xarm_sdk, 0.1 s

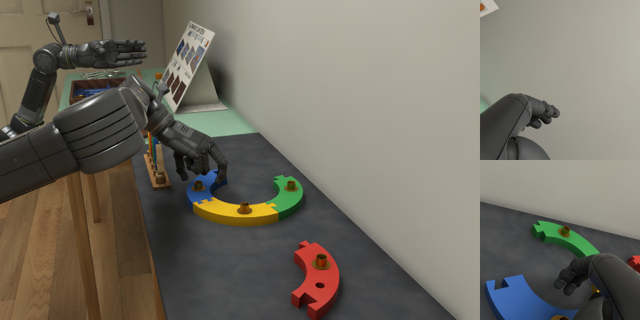R 617 -154 845, 18 7 -98, 72 -69 8, 63, tips 14 7 124, 24 85 125, 6 85 125, -10 41 62, -21 39 57. L 568 203 1072, 29 -95 9, -96 -29 -1, 96, tips 15 12 123, 21 -106 124, 4 -106 125, -13 -107 122, -28 -104 102. Camera 244 -996 1255, 45 81 -38, 87 -49 0
right.set_servo_cartesian([617.0, -154.1, 844.5, 175.1, -10.4, 47.4])
right.set_gripper_position(559)
right.move_thumb(14.5, 6.9, 124.2)
right.move_index(23.6, 84.8, 125.2)
right.move_middle(6.5, 85.2, 125.2)
right.move_ring(-9.6, 41.3, 62.4)
right.move_little(-21.3, 39.4, 56.7)
left.set_servo_cartesian([568.3, 202.8, 1072.1, -9.5, -84.8, 116.6])
left.set_gripper_position(850)
left.move_thumb(15.0, 12.0, 123.1)
left.move_index(21.1, -105.6, 124.2)
left.move_middle(4.0, -106.2, 125.3)
left.move_ring(-12.6, -106.9, 121.5)
left.move_little(-28.1, -104.4, 102.2)

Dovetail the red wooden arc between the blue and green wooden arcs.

right.set_servo_cartesian([621.0, -193.5, 866.3, 175.2, -8.7, 47.9])
right.set_gripper_position(550)
right.move_thumb(14.5, 8.2, 124.8)
right.move_index(23.6, 85.0, 125.2)
right.move_middle(6.4, 85.5, 125.2)
right.move_ring(-9.7, 41.3, 64.0)
right.move_little(-21.4, 39.5, 58.6)
left.set_servo_cartesian([568.4, 202.9, 1071.9, -10.4, -84.8, 117.5])
